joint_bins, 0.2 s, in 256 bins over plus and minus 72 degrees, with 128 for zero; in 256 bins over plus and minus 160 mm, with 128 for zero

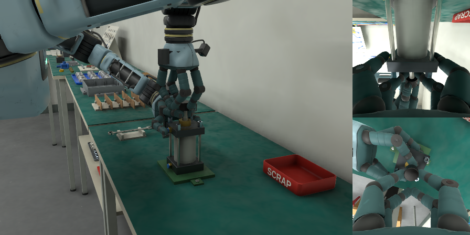R joints 106 26 -99 110 103 -83 150, 390 -36 167, -1 0 -100, 38 -93 0, 19, tips 19 -17 130, 19 18 131, -19 5 126, -19 -5 126. L joints 64 50 -98 105 3 33 -35, 407 -22 122, 0 -100 -7, 100 0 0, 70, tips 19 40 131, 19 -46 132, -19 -9 131, -19 12 131. Torso joints 663. Base. Camera 120 -714 359, 35 89 -29, 93 -36 -1

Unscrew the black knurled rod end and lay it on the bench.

127 130 129 128 127 126 95 8 128 128 128 128 128 128 128 128 128 128 128 128 128 128 128 128 128 128 128 126 128 128 128 128 128 128 128 128 128 128 128 128 128 128 128 128
